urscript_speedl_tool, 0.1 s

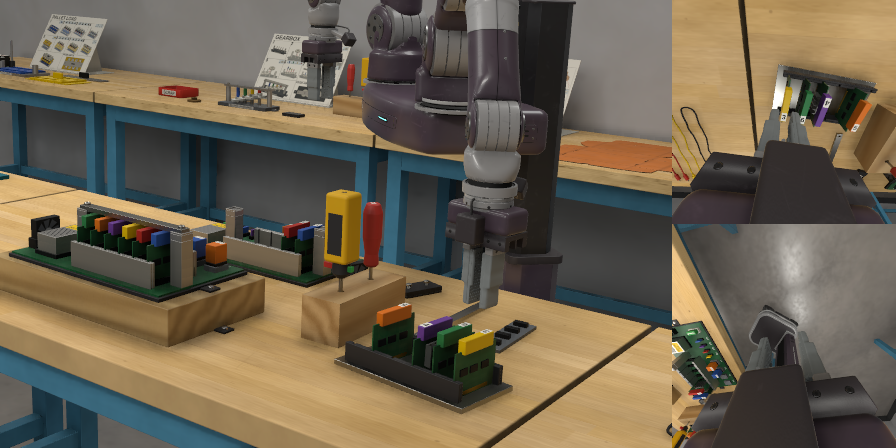R -24 285 2370, 0 100 0, 60 0 80, 40. L 206 410 1281, -1 100 0, -71 -1 70, 16. Base. Camera 1415, 1 24 97, 100 -4 0

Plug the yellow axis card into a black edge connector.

speedl(in_tool([0.000, 0.000, 0.000, 0.00, 0.00, 0.00]), a=5) # right
rq_move(147) # right
speedl(in_tool([0.001, 0.000, 0.004, 0.00, 0.00, 0.00]), a=5) # left
rq_move(212) # left
set_base([0.000, 0.000, 0.00])
